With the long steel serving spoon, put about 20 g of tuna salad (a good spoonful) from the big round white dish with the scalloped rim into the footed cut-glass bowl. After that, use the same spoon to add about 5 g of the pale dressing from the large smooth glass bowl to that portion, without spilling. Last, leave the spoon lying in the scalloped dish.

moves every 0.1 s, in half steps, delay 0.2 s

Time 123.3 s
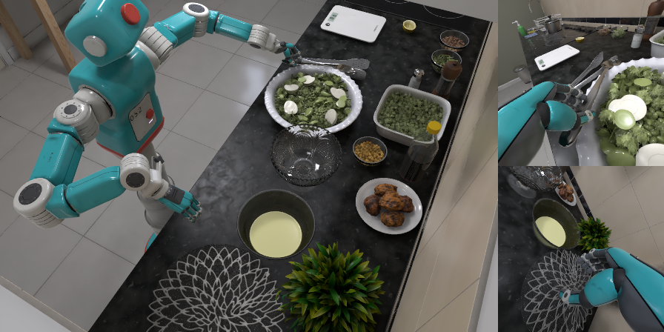C554 R455701365500600500597500476041t510506582i514556582m503556582r492556581l482558572e386676356 L529730519547578458439495421013t511476582i514450583m502457585r491464580l480454572e449689525

L498498484500490500500
L502498471500482500500
L503496458500474500500
L505494450500468500500
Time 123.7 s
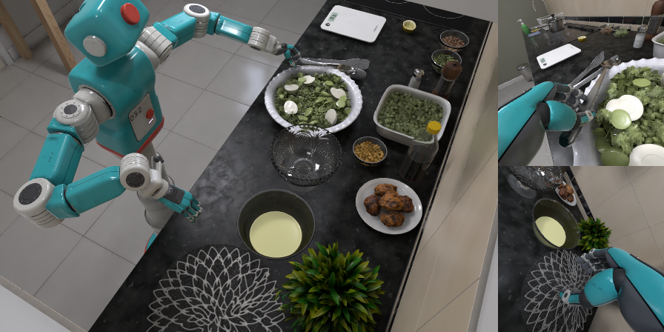C554 R455701365500600500597500476041t510506582i514556582m503556582r492556581l482558572e386676356 L529730517549578461443495418013t511477583i514450583m502457585r491464580l480454572e449690525

L506494447500464500500
L510494446502464498500
L516492443502464498500
L520492442500464498500
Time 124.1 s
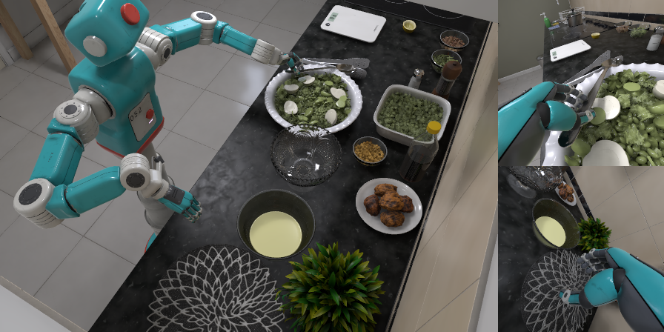C554 R455701365500600500597500476041t510506582i514556582m503556582r492556581l482558572e386676356 L532730507557578474464495407013t511476582i515451583m501457585r491464580l480454572e455694521

L522492444500464498500
L519490448502466498500
L512490454502470498500
L504490462502478498500
